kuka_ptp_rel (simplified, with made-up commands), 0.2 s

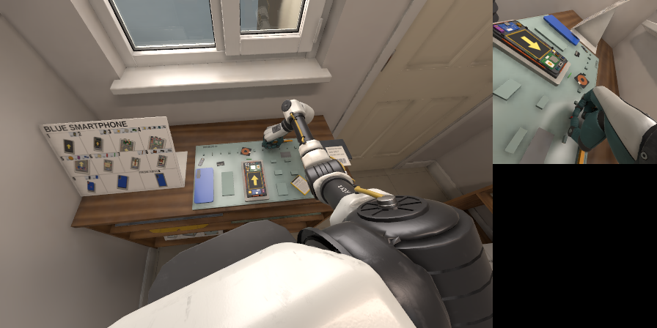R joints 30 25 62 58 -87 -81, 497 -349 20, 0 -2 -100, 35 94 -2, 0, tips 17 38 106, 19 52 108, 6 44 72, -10 40 63, -21 39 57. Torso joints 380. Base. Camera 65 -32 708, 49 -21 -85, -39 -92 1

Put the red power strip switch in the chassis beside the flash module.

PTP_REL {A1 -0.45, A2 0.40, A3 1.83, A4 0.40, A5 -0.77, A6 1.21}
SET_middle({middle_x 0.1, middle_y 0.1, middle_z -2.4})
SET_ring({ring_x 0.0, ring_y 0.0, ring_z -2.4})
SET_little({little_x -0.5, little_y 0.0, little_z -1.4})
